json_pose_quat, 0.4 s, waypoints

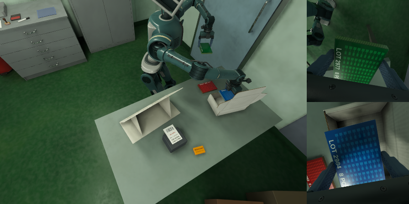R 598 -245 120, 18 10 -98, 52 -86 1, 95. L 361 235 152, 10 -18 -98, 95 31 4, 95. Base. Camera 223 -1031 988, -14 54 -83, 96 27 1
{"right": {"position": [0.598, -0.245, 0.120], "rotation": [0.026, -0.958, -0.268, -0.103], "gripper": 0.095}, "left": {"position": [0.361, 0.235, 0.152], "rotation": [0.097, 0.584, 0.805, -0.044], "gripper": 0.095}, "base": [0.000, 0.000, 0.000]}

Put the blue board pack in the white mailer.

{"right": {"position": [0.609, -0.258, 0.109], "rotation": [0.025, -0.958, -0.267, -0.106], "gripper": 0.087}, "left": {"position": [0.361, 0.234, 0.154], "rotation": [0.099, 0.583, 0.805, -0.045], "gripper": 0.087}}
